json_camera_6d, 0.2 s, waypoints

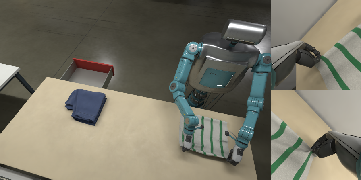R 345 398 1060, -1 60 80, -25 77 -59, 0, tips 14 47 121, 22 54 125, 4 55 125. L 625 460 1015, 0 61 80, 25 -77 59, 0, tips 18 -49 121, 28 -55 125, 4 -53 124. Base. Camera 1951, 1 -60 -80
{"right": {"position": [0.345, 0.398, 1.060], "rotation": [0.969, 0.200, -0.144, -0.246, 0.771, -0.587], "gripper": 0.000, "thumb": [0.014, 0.047, 0.121], "index": [0.022, 0.054, 0.125], "middle": [0.004, 0.055, 0.125]}, "left": {"position": [0.625, 0.460, 1.015], "rotation": [-0.968, -0.201, 0.149, 0.250, -0.769, 0.588], "gripper": 0.000, "thumb": [0.018, -0.049, 0.121], "index": [0.028, -0.055, 0.125], "middle": [0.004, -0.053, 0.124]}, "base": [0.000, 0.000, 0.000]}

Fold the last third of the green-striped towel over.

{"right": {"position": [0.345, 0.395, 1.060], "rotation": [0.967, 0.205, -0.149, -0.254, 0.778, -0.575], "gripper": 0.000, "thumb": [0.019, 0.069, 0.109], "index": [0.019, 0.034, 0.115], "middle": [0.005, 0.046, 0.120]}, "left": {"position": [0.625, 0.459, 1.013], "rotation": [-0.968, -0.203, 0.147, 0.250, -0.777, 0.578], "gripper": 0.000, "thumb": [0.019, -0.069, 0.110], "index": [0.019, -0.035, 0.116], "middle": [0.004, -0.045, 0.120]}, "base": [0.000, 0.000, 0.000]}
